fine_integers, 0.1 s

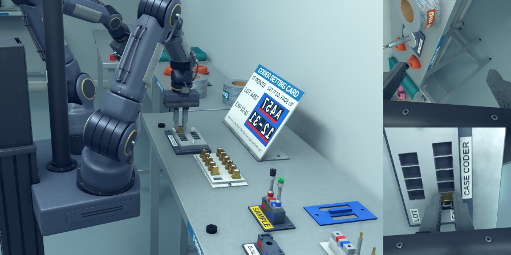R 368 32 48, 0 0 -100, -98 21 0, 15. L 348 409 208, 58 41 -71, -74 -11 -66, 110. Base. Camera -262 -1289 602, 42 83 -36, 90 -44 4
36753,3192,4770,19731,-24432,-63,1512,34849,40868,20784,-18903,14394,-2916,11000,0,0,0

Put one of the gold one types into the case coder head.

36756,3203,4201,19733,-24436,36,805,34856,40876,20777,-18893,14390,-2911,11000,0,0,0
